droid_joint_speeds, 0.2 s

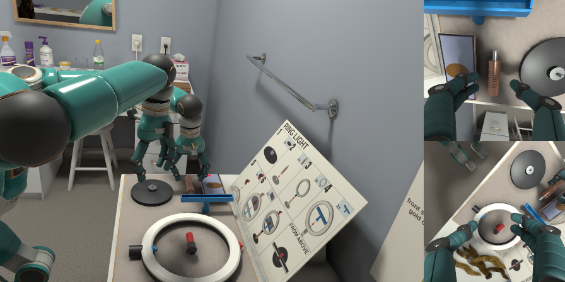R joints 145 64 -91 100 -63 90 -165, 493 -113 971, 0 2 -100, 64 77 1, 57, tips 0 -38 145, 12 36 147, -12 36 147. L joints 114 47 -70 81 -94 91 -117, 604 87 826, 8 0 -100, -99 -6 -8, 53, tips 0 36 145, 12 -35 146, -12 -35 146. Torso joints 333. Base. Camera 503 -753 1372, 17 88 -44, 98 -12 12

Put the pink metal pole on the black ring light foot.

[0.00, 0.00, 0.00, 0.00, 0.00, 0.00, 0.00, 0.55, 0.000, 0.000, 0.000, 0.000, 0.000, 0.000, 0.000, 0.000, 0.000, -0.08, -0.01, -0.02, 0.02, -0.06, -0.11, -0.03, 0.68, 0.000, -0.029, -0.004, 0.000, 0.025, -0.003, 0.000, 0.025, -0.003, 0.000, 0.000, 0.000, 0.00]
